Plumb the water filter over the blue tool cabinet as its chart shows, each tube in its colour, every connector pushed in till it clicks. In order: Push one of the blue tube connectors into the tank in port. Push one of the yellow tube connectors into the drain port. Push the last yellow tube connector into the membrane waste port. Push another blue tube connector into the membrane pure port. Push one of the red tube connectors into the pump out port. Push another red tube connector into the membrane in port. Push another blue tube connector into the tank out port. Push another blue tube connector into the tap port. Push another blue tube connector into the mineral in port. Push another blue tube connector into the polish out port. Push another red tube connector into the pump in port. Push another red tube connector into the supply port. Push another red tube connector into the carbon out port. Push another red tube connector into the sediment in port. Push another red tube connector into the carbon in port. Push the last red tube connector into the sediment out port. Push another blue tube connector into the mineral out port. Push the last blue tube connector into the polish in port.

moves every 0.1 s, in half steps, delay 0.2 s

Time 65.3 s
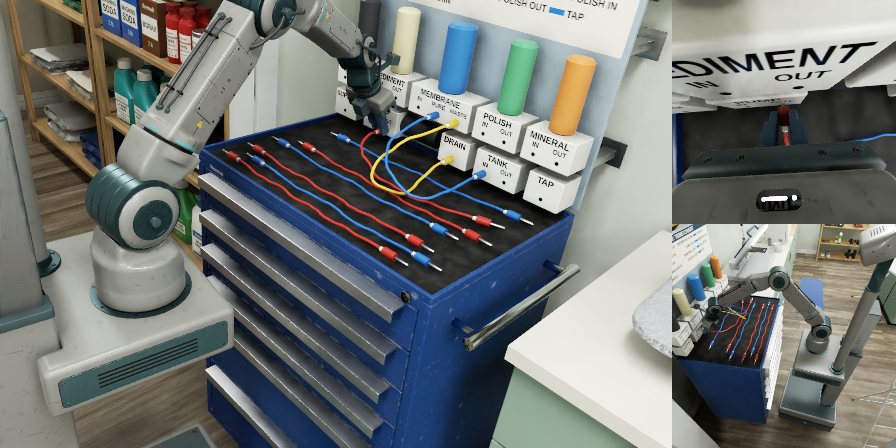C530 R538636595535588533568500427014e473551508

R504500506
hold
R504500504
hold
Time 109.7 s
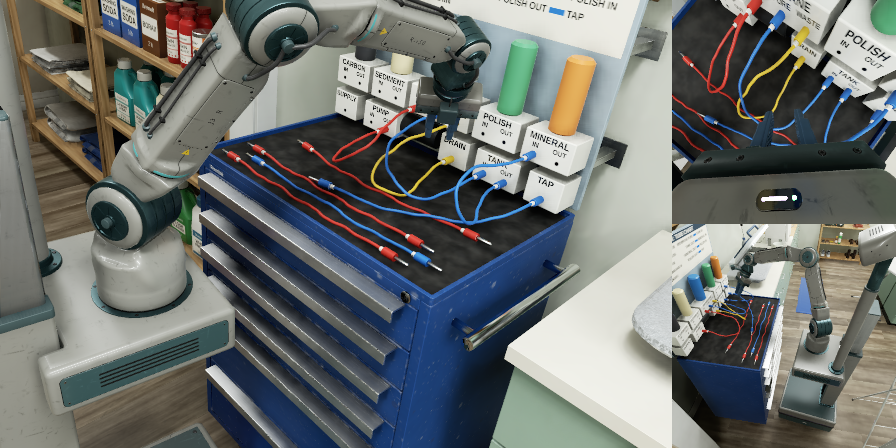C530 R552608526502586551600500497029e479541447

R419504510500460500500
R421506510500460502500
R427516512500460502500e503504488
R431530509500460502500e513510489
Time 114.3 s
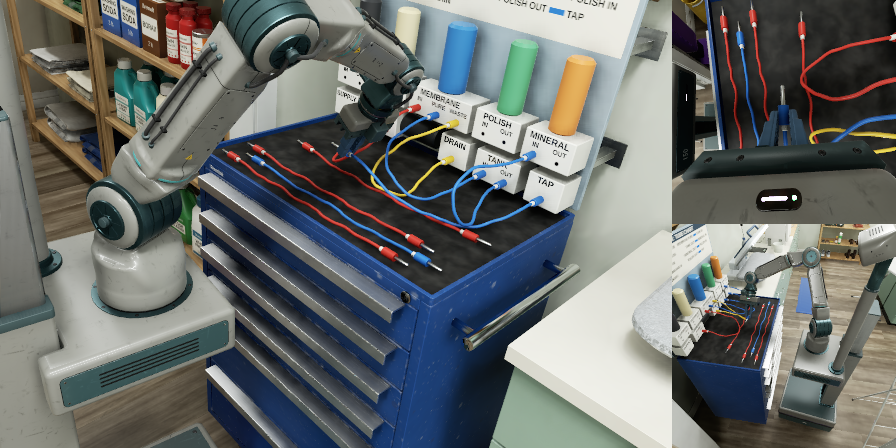C530 R514621533472587542583500556014e478541444

R538450493500538500500
R541460491500538500500
R549472490500538500500
R556484492502538500500
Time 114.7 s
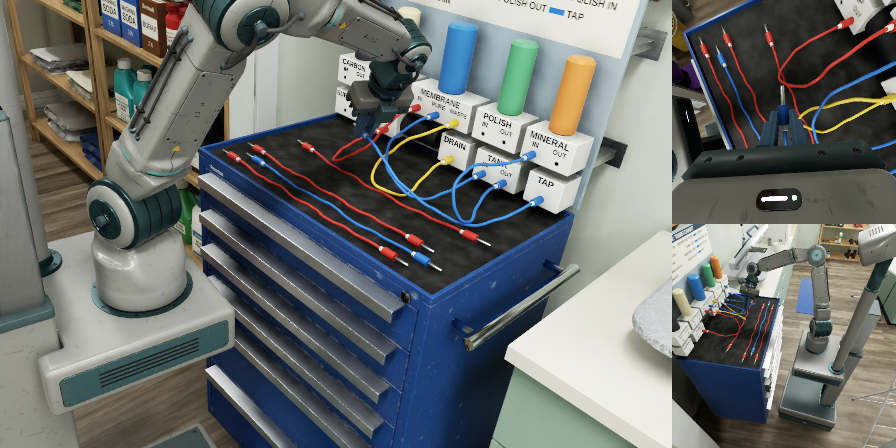C530 R524610531486587548596500527014e470536445

R562494491500538500500
R563500491500538500500
R563500491500538500500
R563502491500538498500
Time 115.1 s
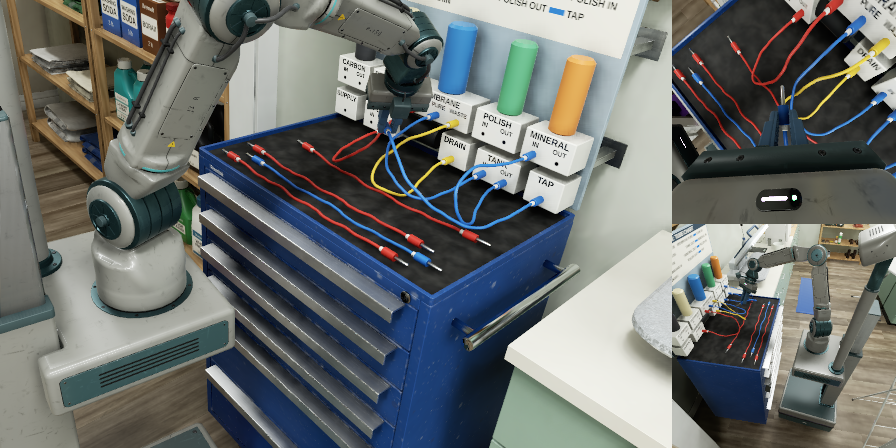C530 R535609529498586550600501503014e469535447

R563502491500538498500
R563504491500538500500
R563508491500538500500
R565510491500538498500
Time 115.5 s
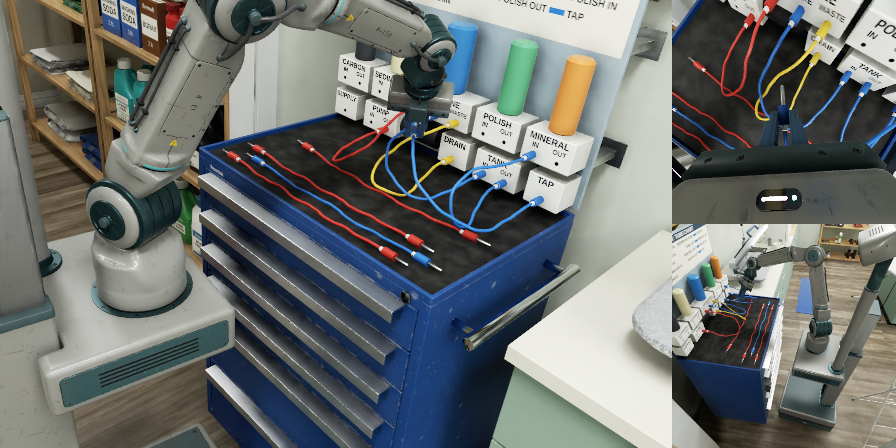C530 R548609527512586549597501476014e471536450

R564510493500538498500
R564508493500538500500
R564508493500538500500
R564508493498538500500
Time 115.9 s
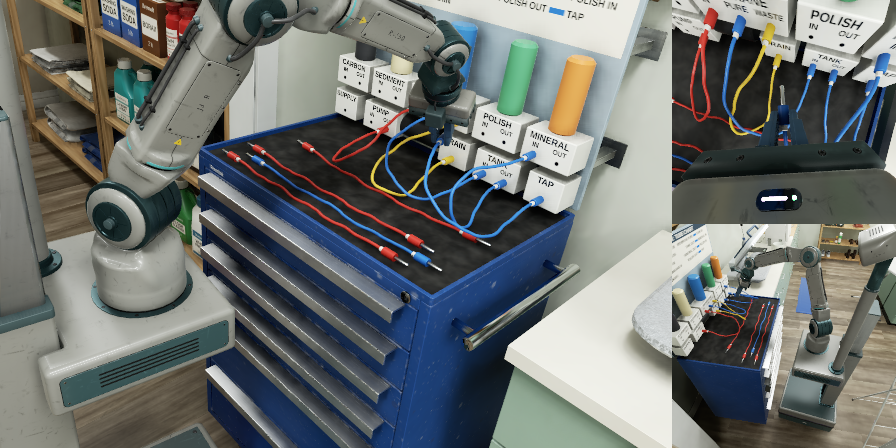C530 R562611525525586544587501450014e475538454

R562510497498536498500
R558508503500530498500
R549508508500522498500
R533506509500512500500
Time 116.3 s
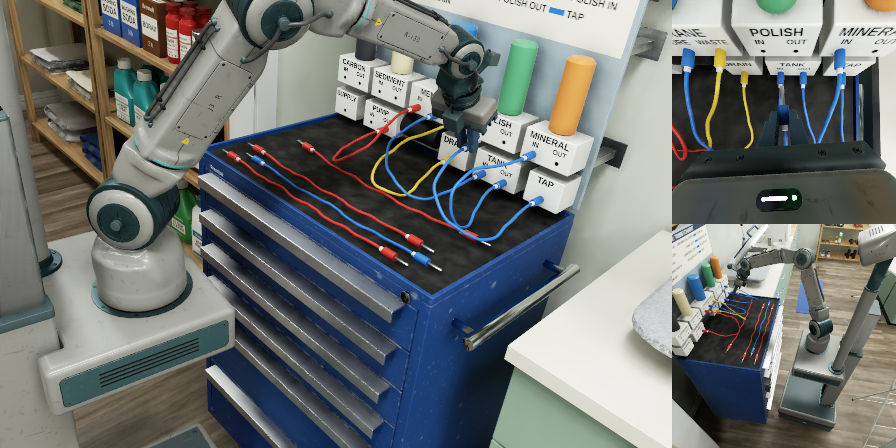C530 R575613525535586536572500430014e480540461

R519504511
R509502507
hold
hold
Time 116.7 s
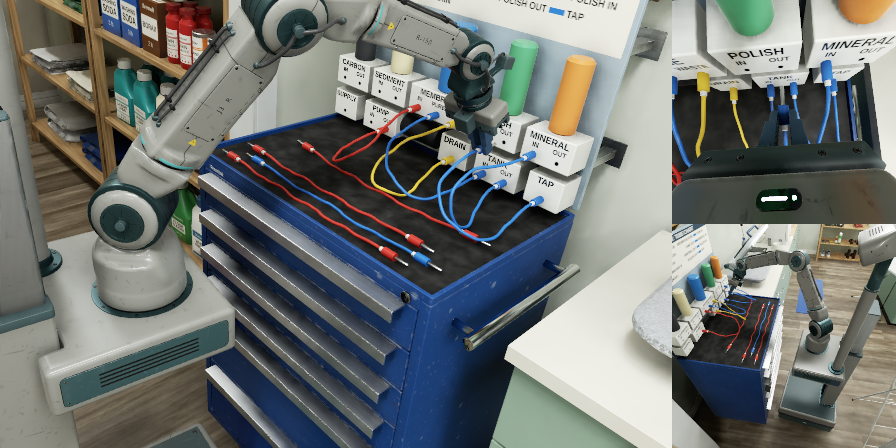C530 R580614527537586534568500427014e484543464

hold
hold
R513500511
R524500522
R526506524
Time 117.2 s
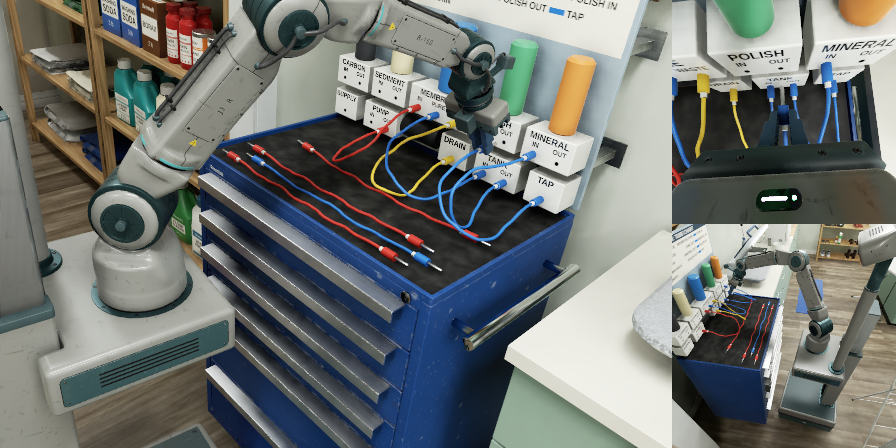C530 R580614527537586534568500427014e485544464

R519506517
R515506513
R515506515
R522504520
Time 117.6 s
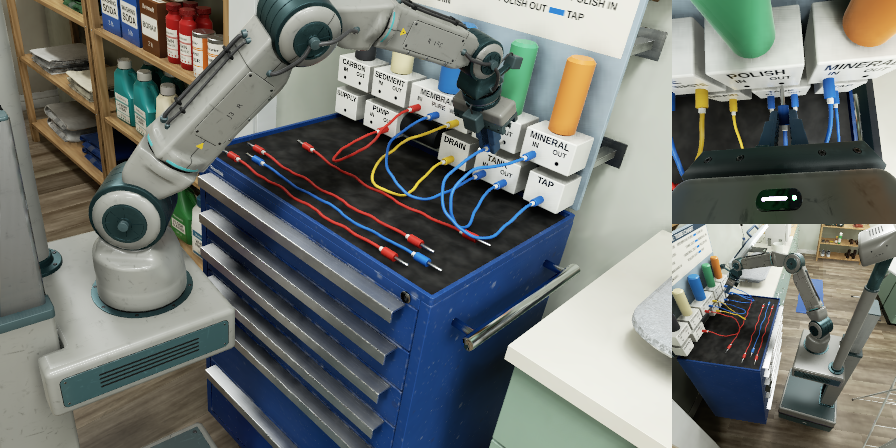C530 R585615532537587534568500427014e489547467

R530500528
R532498530
R533498532
R530500530
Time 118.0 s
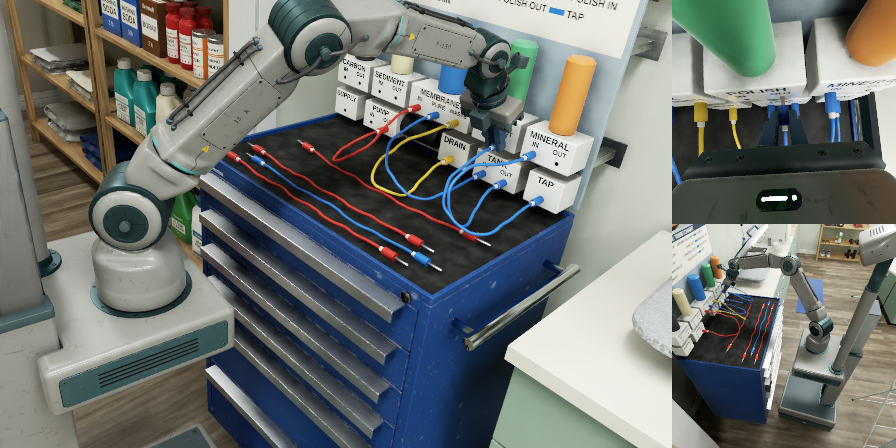C530 R589616535535588533568501427014e494552471

R519500519
R511500511
R507500508
hold
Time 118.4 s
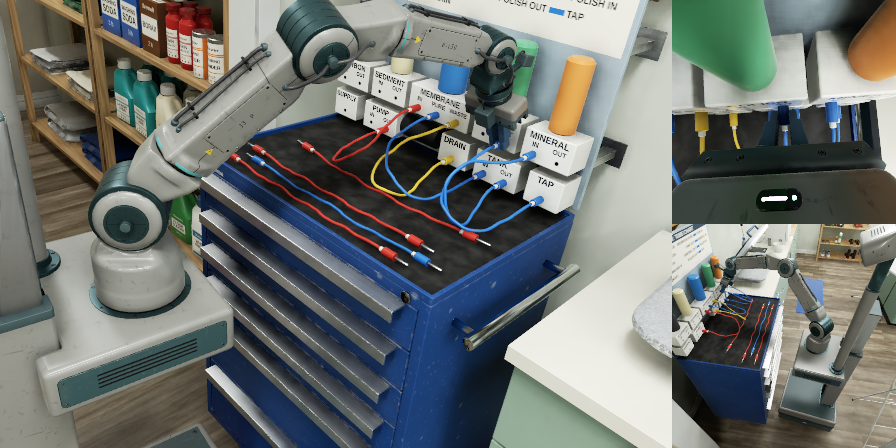C530 R591616537535588533568500427014e496554473

R507500508
R507500508
hold
R507500508502500498515
R504500504
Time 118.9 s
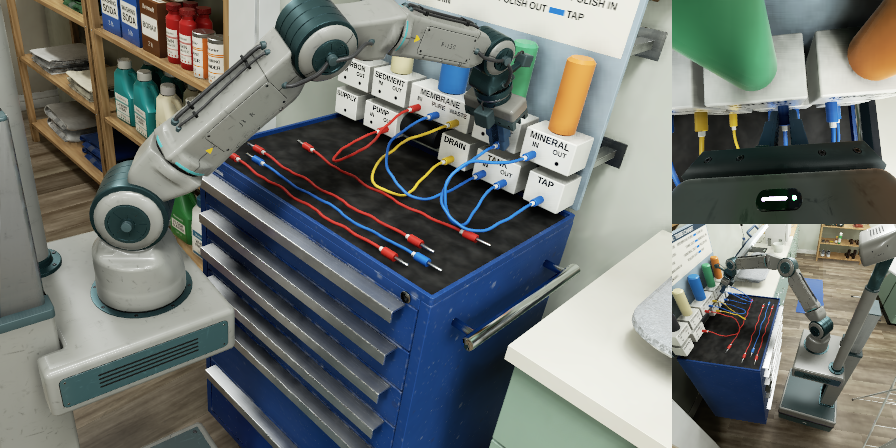C530 R590616537536587533568500427014e495553473

R500498502
R493490490
R487478487
R479466488500498500500
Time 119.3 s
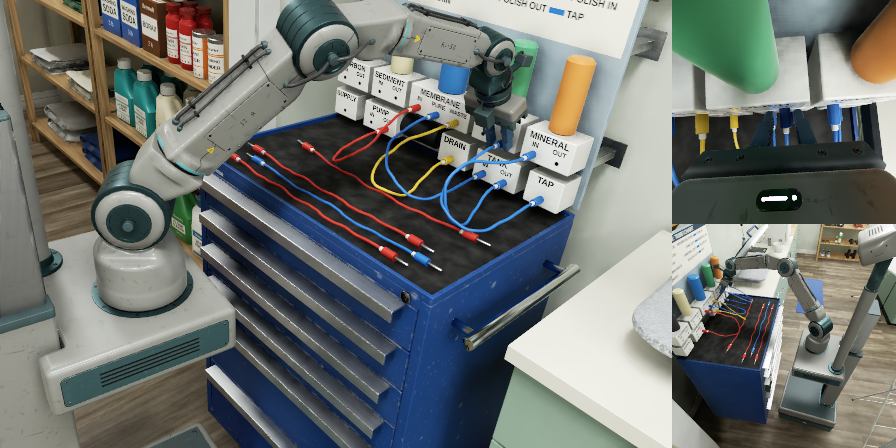C530 R590615537536587534568500427029e494552472

R463460491500492500500
R444466504500484500500e468468472
R427480518500474500500
R414492533500466500500
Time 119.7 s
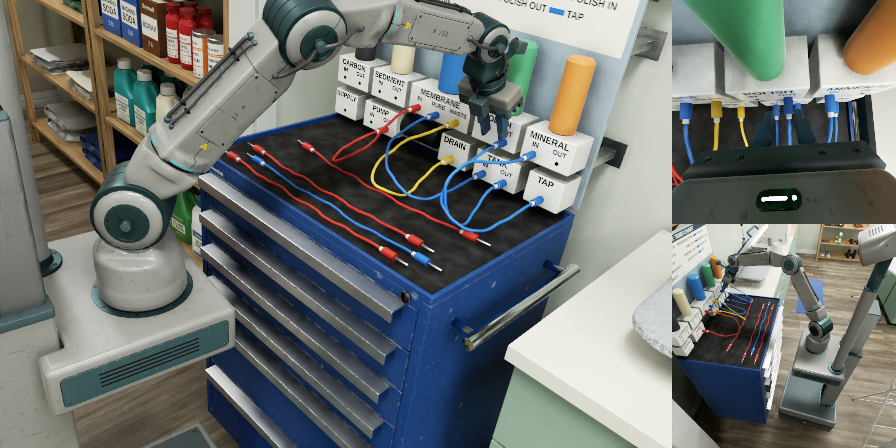C530 R583608535535587536572500431029e489547468

R405498541500462500500
R403500546500462500500
R405502545500462502500
R403504546500460502500
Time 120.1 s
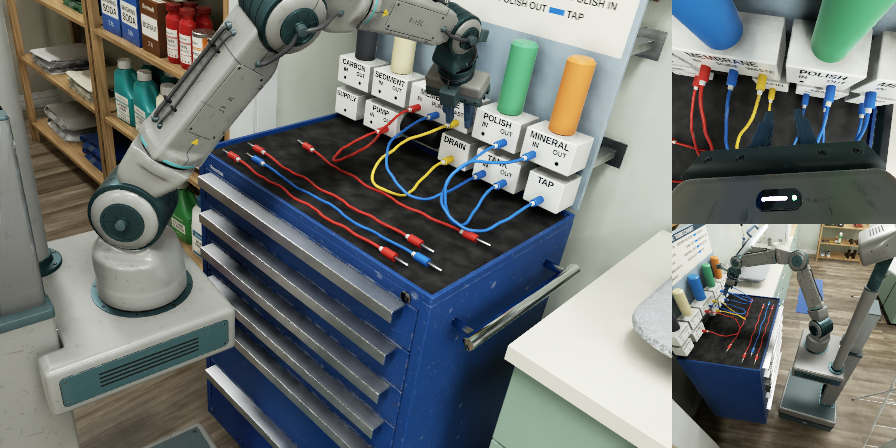C530 R564607543525587543587499451029e481541464

R403504546500460502500
R403504546500460500500
R405506545500460500500
R405510545500460500500
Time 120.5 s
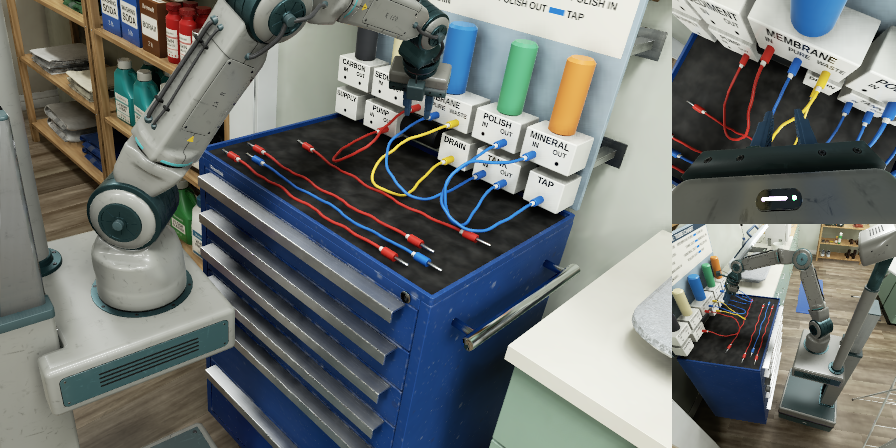C530 R544608553511587548598500478029e477538463

R405512545500460502500
R405518545500462502500e510508503
R407524545500462502500e515510507
R409528545500460500500e517512513
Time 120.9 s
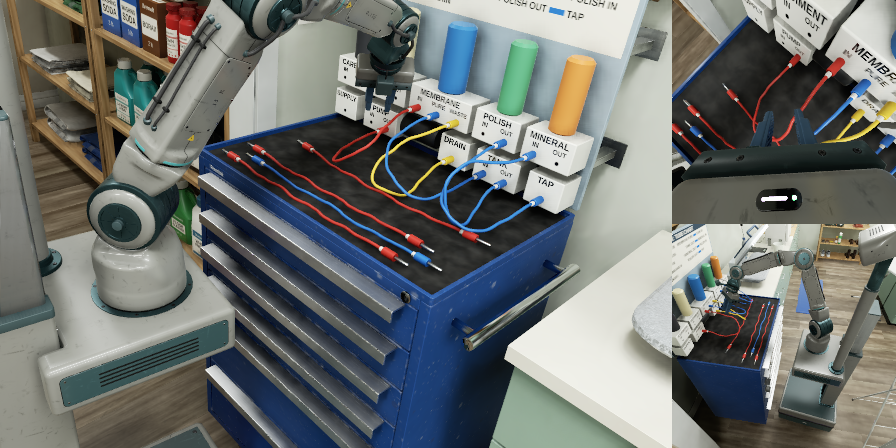C530 R524610563497587549600500506029e477538464

R409530547500460500500
R413538543500460500500
R421546540500462502500
R436560533500464502500
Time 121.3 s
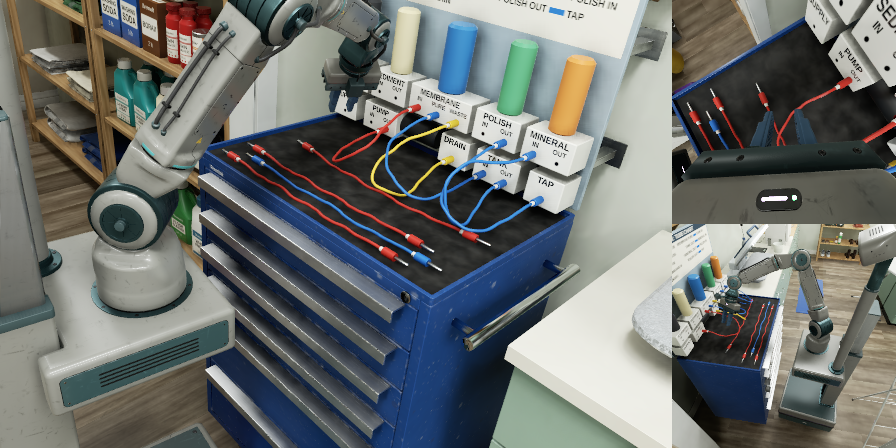C530 R505617573483587546594500535029e481541468

R454570526500466500500
R471560518502474500500
R483542511502482500500
R492520503
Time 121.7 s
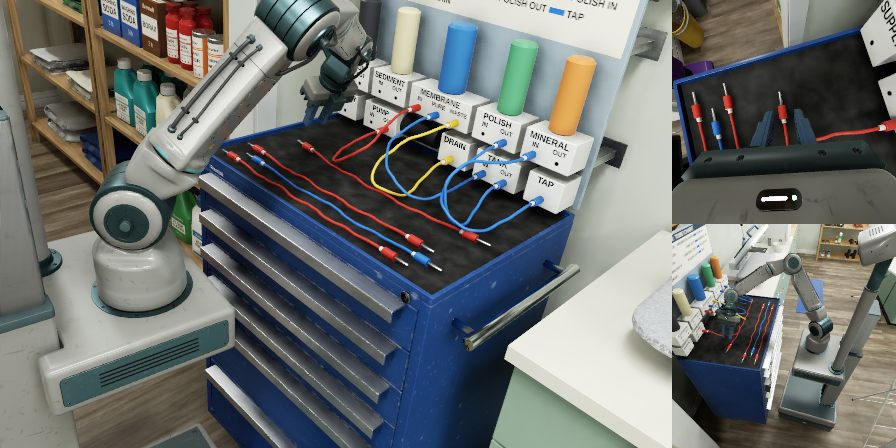C530 R494631579472587541582500557029e490548474

hold
hold
hold
R500510500
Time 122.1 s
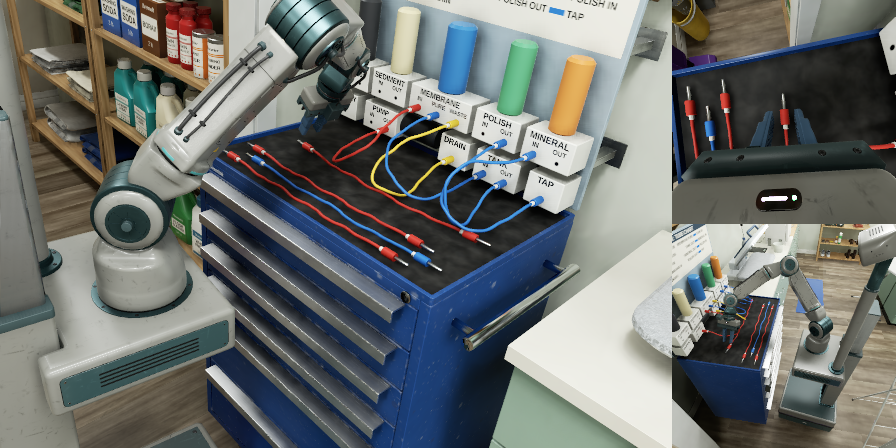C530 R493633579471587541581500559029e491550475

R498522500500498500500
R500536500
R500542500498498502500
R500538500
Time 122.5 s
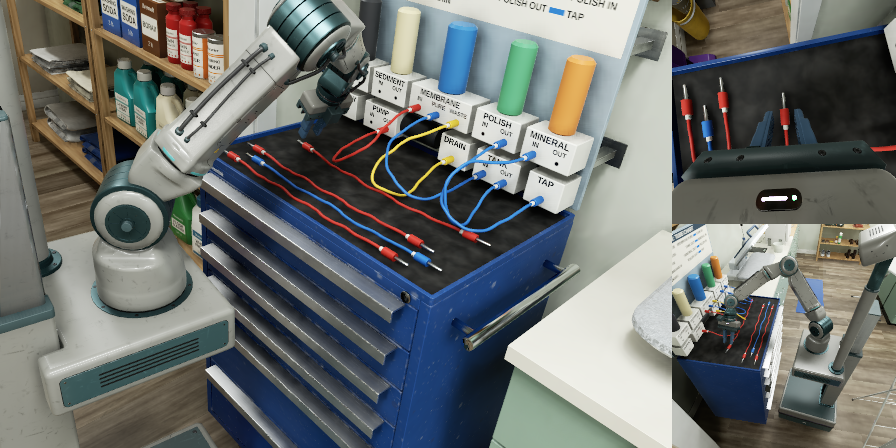C530 R493638579470587540580500560029e493552476

R500530500500498500500
R500520500
R500512500
R500506500
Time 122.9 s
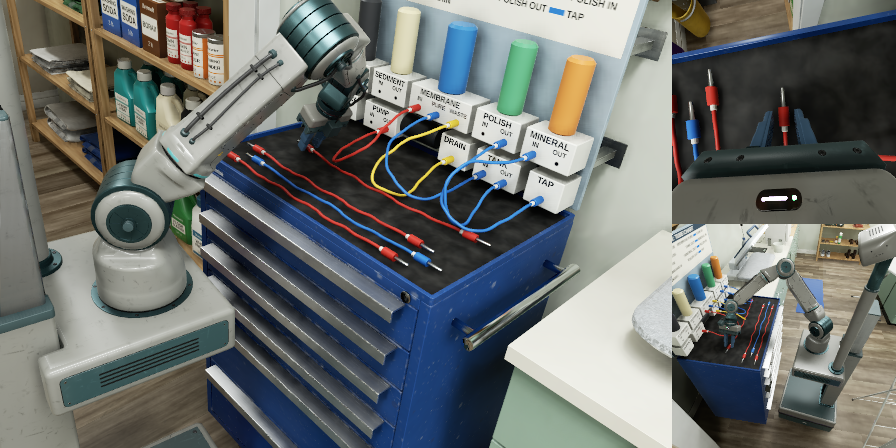C530 R493644579469587539579501561029e496555478

hold
hold
R500502498500500500471
hold
hold
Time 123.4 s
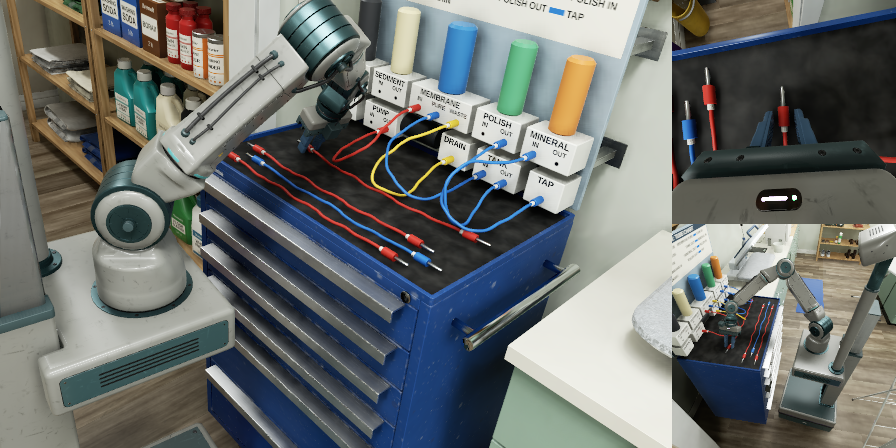C530 R493644579469587540579500561029e496555478

hold
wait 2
R500494500
R500484500498502500500
R500466500500510500500
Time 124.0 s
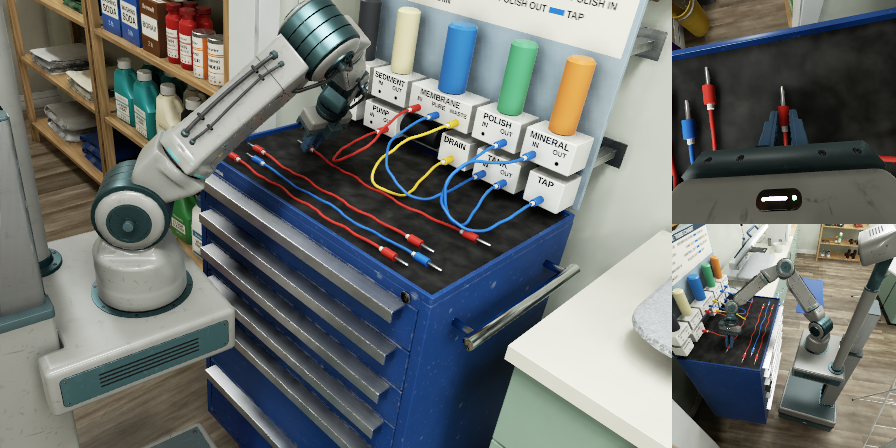C530 R493644579470587540580500561014e496555478

R500454500500518500500
R500448500500528500500
R502450502500534500500
R506452504500538500500
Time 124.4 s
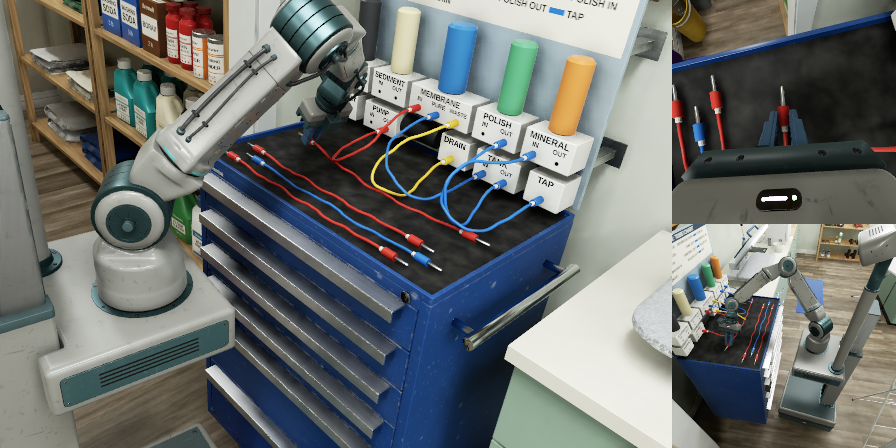C530 R494635579475587543586500550014e489548476

R512456505500540500500
R521462510500540500500
R527468516500540500500
R531470518500540500500
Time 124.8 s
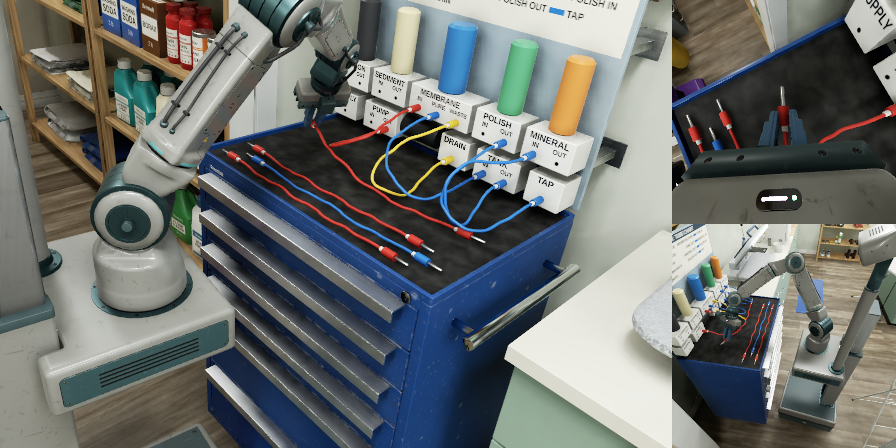C530 R496626580488587548597500524014e478540475

R533472517500542500500
R536476519500542500500
R536484519500540500500
R540490521500540498500
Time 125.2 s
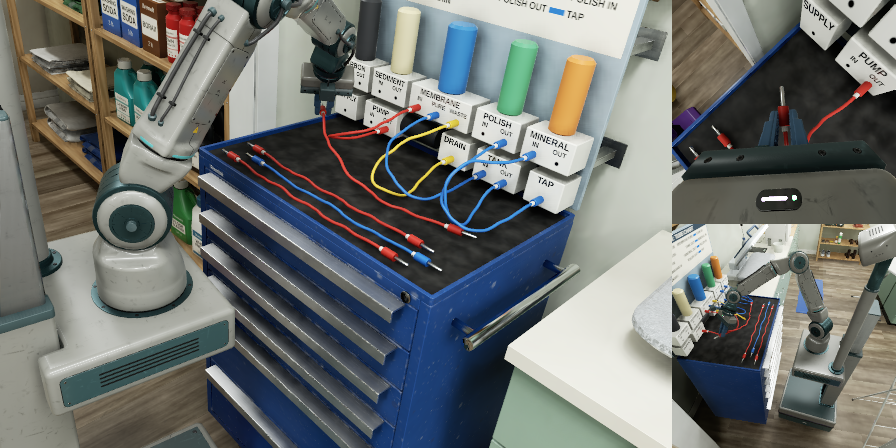C530 R503620584502587550600501494014e470537479

R540498521500540498500
R536506521500540498500
R532516520500540500500
R521528514500542500500
